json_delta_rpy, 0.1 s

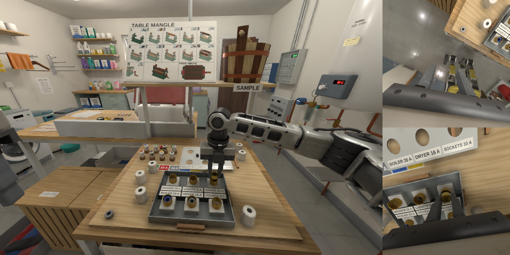R 472 -170 87, 0 0 -100, -24 -97 0, 23. L 305 242 266, 0 1 -100, 0 -100 -1, 50. Base. Head -11 23. Camera 131 -17 425, 90 -17 -40, -19 -98 0

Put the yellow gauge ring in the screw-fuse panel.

{"right": {"position": {"x": 0.0, "y": 0.0, "z": -5.0}, "grip": 0.00}}
